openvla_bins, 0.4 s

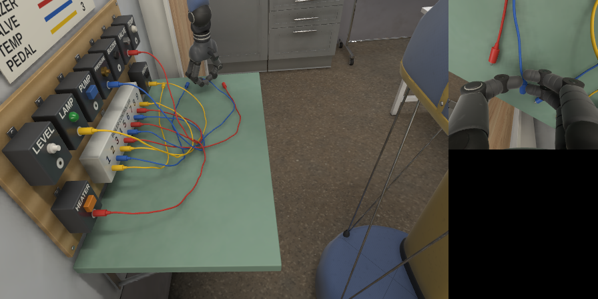R -72 -270 1157, 3 67 74, -82 44 -37, 2, tips 0 -13 160, 15 8 159, -15 15 162. Base. Camera 1410, -9 -73 -67

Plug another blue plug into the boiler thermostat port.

129 139 139 128 128 128 10 128 115 134 128 139 131 128 140 132 128 128 128
